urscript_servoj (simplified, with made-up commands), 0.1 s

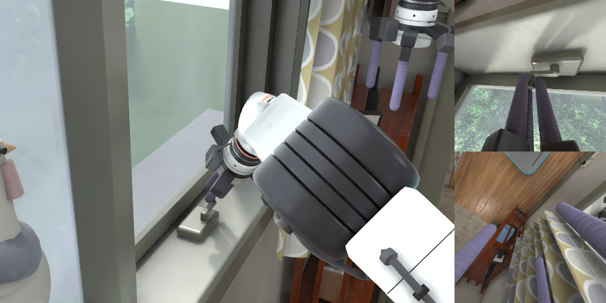R joints 166 71 59 115 55 164 153, 371 -356 1314, 0 0 -100, 0 100 0, 116. L joints 126 1 61 86 -64 -53 98, 665 -190 1103, 48 -27 -83, 7 96 -28, 16. Torso joints 761. Camera 332 591 1631, 33 -83 -46, -92 -39 5
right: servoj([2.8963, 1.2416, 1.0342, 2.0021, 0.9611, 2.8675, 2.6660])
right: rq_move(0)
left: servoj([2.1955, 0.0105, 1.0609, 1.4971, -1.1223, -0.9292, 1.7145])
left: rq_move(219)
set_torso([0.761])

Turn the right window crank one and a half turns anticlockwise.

right: servoj([2.8945, 1.2409, 1.0353, 2.0015, 0.9617, 2.8661, 2.6668])
left: servoj([2.1898, 0.0143, 1.0592, 1.4916, -1.1277, -0.9202, 1.7076])
left: rq_move(234)
